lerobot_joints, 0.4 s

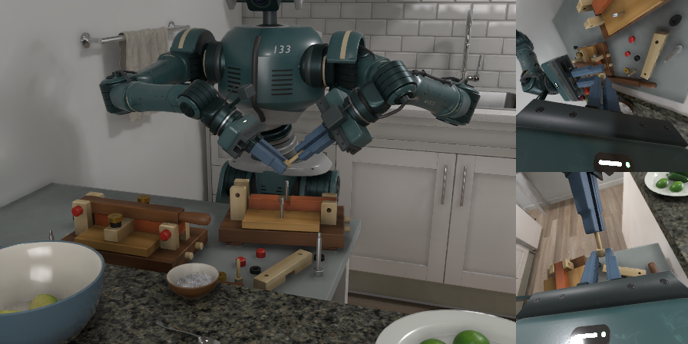R joints 82 9 -81 75 -71 46 -35, 501 175 213, 0 83 -56, 100 0 0, 14. L joints 74 57 -59 85 123 -83 -2, 500 219 244, 0 -76 -65, 50 56 -66, 6. Torso joints 406. Base. Camera 1507 474 543, -90 -31 -31, -32 95 -1
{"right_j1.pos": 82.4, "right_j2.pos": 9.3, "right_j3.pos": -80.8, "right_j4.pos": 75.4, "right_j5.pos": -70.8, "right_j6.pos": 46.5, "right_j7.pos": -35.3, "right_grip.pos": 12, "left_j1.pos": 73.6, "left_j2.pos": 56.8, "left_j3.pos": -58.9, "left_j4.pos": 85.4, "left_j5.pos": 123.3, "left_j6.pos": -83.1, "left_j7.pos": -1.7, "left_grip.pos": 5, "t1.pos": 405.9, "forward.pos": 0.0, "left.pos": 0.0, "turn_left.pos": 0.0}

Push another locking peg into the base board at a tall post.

{"right_j1.pos": 82.4, "right_j2.pos": 9.3, "right_j3.pos": -80.8, "right_j4.pos": 75.4, "right_j5.pos": -70.8, "right_j6.pos": 46.5, "right_j7.pos": -35.3, "right_grip.pos": 0, "left_j1.pos": 73.6, "left_j2.pos": 56.9, "left_j3.pos": -58.9, "left_j4.pos": 85.6, "left_j5.pos": 123.3, "left_j6.pos": -83.0, "left_j7.pos": -1.7, "left_grip.pos": 24, "t1.pos": 405.9, "forward.pos": 0.0, "left.pos": -0.1, "turn_left.pos": 0.0}
